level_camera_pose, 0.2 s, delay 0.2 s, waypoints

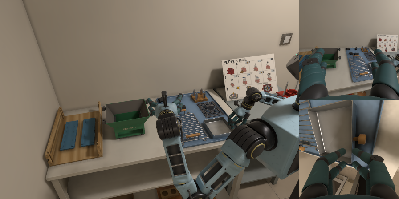R 448 843 972, -39 91 -8, 90 40 18, 13, tips 19 -15 131, 19 15 131, -19 15 131, -19 -15 131. L 35 497 738, 1 21 98, 100 -7 1, 112, tips 19 66 131, 19 -66 131, -19 -66 131, -19 66 131. Base. Camera 897, -3 54 84, 100 6 0
R612711493461591492590540518013t500500500i500500500m500500500r500500500 L509624435501521598600493501112t500500500i500500500m500500500r500500500 B500500500

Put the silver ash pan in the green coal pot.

R612715493 L509624435501521598600494501112
